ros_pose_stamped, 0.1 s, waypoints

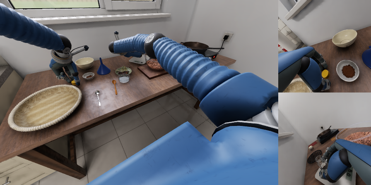R 986 -535 86, 70 -53 -48, -60 -80 0, 34, tips 27 44 198, 42 103 200, 10 105 200, -19 69 90. L 843 75 26, 1 -1 -100, -86 -50 0, 53, tips 26 -35 198, 42 -113 199, 11 -114 199, -18 -65 106. Camera 96 -44 445, 64 -37 -67, -49 -87 0
right_pose: {position: {x: 0.9863, y: -0.5345, z: 0.0860}, orientation: {x: 0.814, y: -0.273, z: 0.486, w: 0.162}}
right_gripper: {position: 0.0339}
right_thumb: {thumb_x: 0.0267, thumb_y: 0.0440, thumb_z: 0.1980}
right_index: {index_x: 0.0417, index_y: 0.1028, index_z: 0.1995}
right_middle: {middle_x: 0.0104, middle_y: 0.1047, middle_z: 0.1996}
right_ring: {ring_x: -0.0185, ring_y: 0.0691, ring_z: 0.0902}
left_pose: {position: {x: 0.8426, y: 0.0749, z: 0.0263}, orientation: {x: 0.867, y: -0.499, z: 0.005, w: 0.001}}
left_gripper: {position: 0.0531}
left_thumb: {thumb_x: 0.0263, thumb_y: -0.0346, thumb_z: 0.1976}
left_index: {index_x: 0.0416, index_y: -0.1132, index_z: 0.1994}
left_middle: {middle_x: 0.0112, middle_y: -0.1140, middle_z: 0.1991}
left_ring: {ring_x: -0.0181, ring_y: -0.0646, ring_z: 0.1056}

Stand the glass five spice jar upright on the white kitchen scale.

right_pose: {position: {x: 0.9861, y: -0.5345, z: 0.0798}, orientation: {x: 0.815, y: -0.273, z: 0.485, w: 0.162}}
right_gripper: {position: 0.0191}
right_thumb: {thumb_x: 0.0290, thumb_y: 0.0742, thumb_z: 0.1896}
right_index: {index_x: 0.0397, index_y: 0.0885, index_z: 0.1960}
right_middle: {middle_x: 0.0099, middle_y: 0.0900, middle_z: 0.1944}
right_ring: {ring_x: -0.0185, ring_y: 0.0683, ring_z: 0.0901}
left_pose: {position: {x: 0.8432, y: 0.0744, z: 0.0429}, orientation: {x: 0.870, y: -0.493, z: 0.003, w: 0.000}}
left_thumb: {thumb_x: 0.0263, thumb_y: -0.0349, thumb_z: 0.1976}
left_index: {index_x: 0.0416, index_y: -0.1142, index_z: 0.1994}
left_middle: {middle_x: 0.0113, middle_y: -0.1141, middle_z: 0.1989}
left_ring: {ring_x: -0.0182, ring_y: -0.0647, ring_z: 0.1063}
